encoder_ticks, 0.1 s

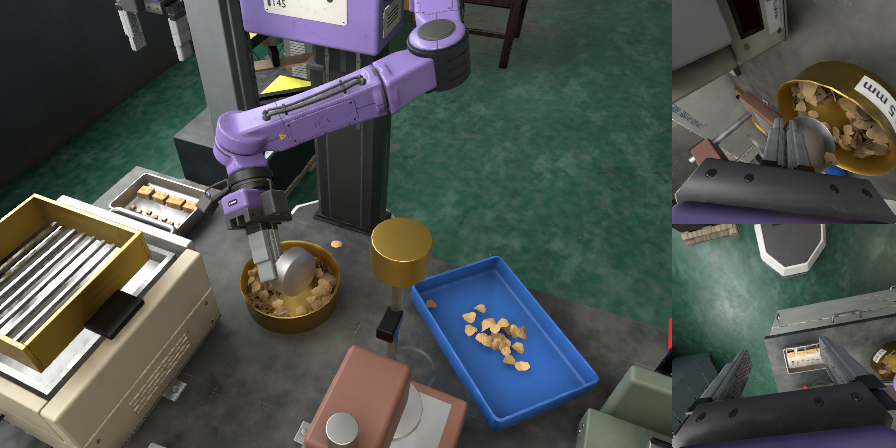R joints 140 39 59 111 97 99 -151, 429 -133 246, 0 0 -100, 0 100 0, 94. L joints 86 27 79 78 3 101 -63, 694 228 79, 61 53 -59, -78 24 -58, 6. Torso joints 740. Camera 1101 538 668, -64 -32 -70, -42 91 -3
3647,2487,2720,3310,3147,3170,327,94,3022,2356,2952,2930,2086,3200,1327,6,740

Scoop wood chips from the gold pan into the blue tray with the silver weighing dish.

3646,2487,2720,3310,3147,3170,327,94,3022,2353,2949,2930,2083,3203,1329,4,740
